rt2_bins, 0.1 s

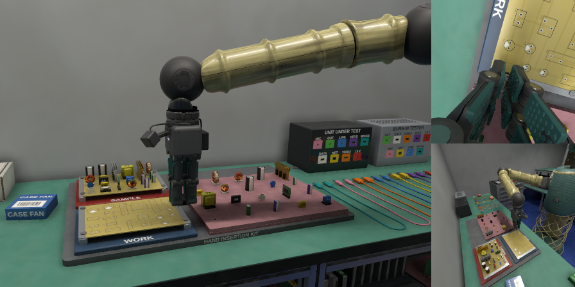R 731 -82 91, -1 0 -100, 97 -24 -1, 8. Camera 144 251 359, 80 -56 -23, -57 -82 3

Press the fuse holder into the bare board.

0 133 151 128 128 128 128 255
